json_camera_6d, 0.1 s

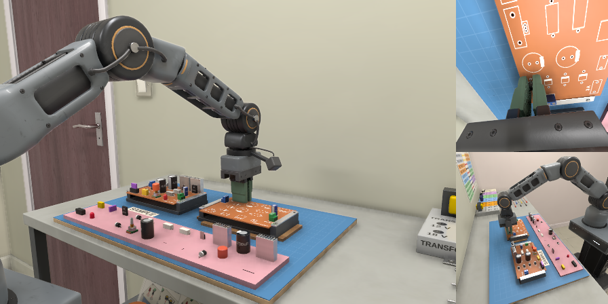R 33 106 859, 2 99 17, -60 15 -79, 7. Base. Camera 306, -1 -99 -17
{"arm": {"position": [0.033, 0.106, 0.859], "rotation": [0.801, 0.086, -0.592, -0.598, 0.149, -0.788], "gripper": 0.007}, "base": [0.000, 0.000, 0.000]}

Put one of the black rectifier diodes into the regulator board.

{"arm": {"position": [0.033, 0.106, 0.859], "rotation": [0.802, 0.087, -0.592, -0.598, 0.142, -0.789], "gripper": 0.022}, "base": [0.000, 0.000, 0.000]}
